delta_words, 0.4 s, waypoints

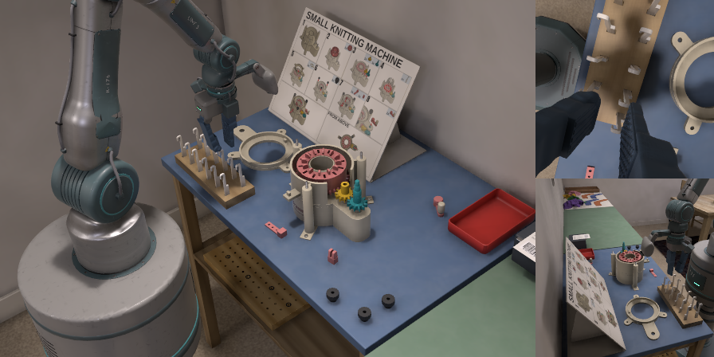R -176 1016 1392, -3 100 7, 81 -1 58, 23. Base. Camera 1160, -5 63 77, 100 8 0

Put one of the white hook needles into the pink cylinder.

R left 83 down 30 away 51 tipnear 3 tipright 2 B500500500
